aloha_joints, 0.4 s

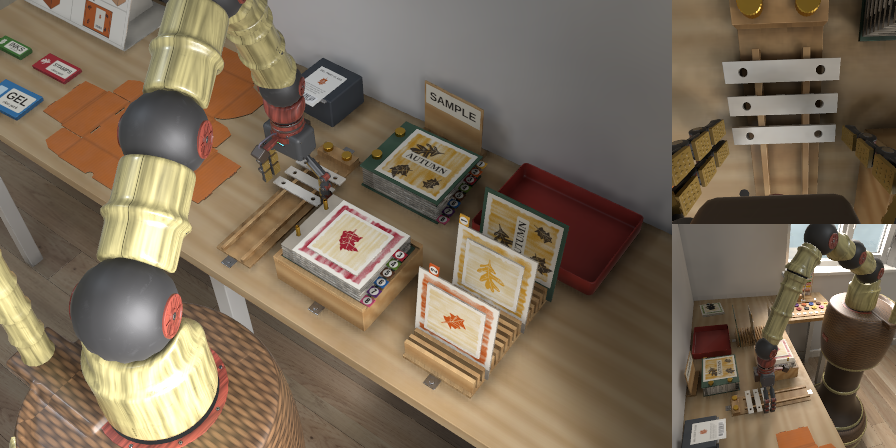R joints -25 63 -5 96 0 26 26, 610 270 801, 0 0 -100, -1 -100 0, 132. Torso joints 319. Base. Camera -253 -620 2075, 49 45 -75, 61 -79 -8
[-0.436, 1.105, -0.096, 1.673, -0.005, 0.451, 0.450, 1.00, 0.319, 0.000, 0.000, 0.000]

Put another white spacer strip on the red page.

[-0.435, 1.107, -0.093, 1.672, -0.006, 0.446, 0.450, 0.85, 0.319, 0.000, 0.000, 0.000]
